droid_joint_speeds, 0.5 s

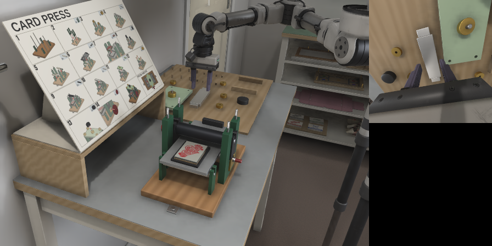R joints 57 95 -92 109 -86 86 -40, 713 -21 60, -1 0 -100, 100 3 -1, 46. Torso joints 618. Base. Camera 357 1095 550, 30 -82 -48, -93 -37 4

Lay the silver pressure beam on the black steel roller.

[-0.01, -0.08, -0.13, 0.00, -0.14, -0.09, 0.02, 0.59, 0.000, 0.000, 0.000, 0.000]
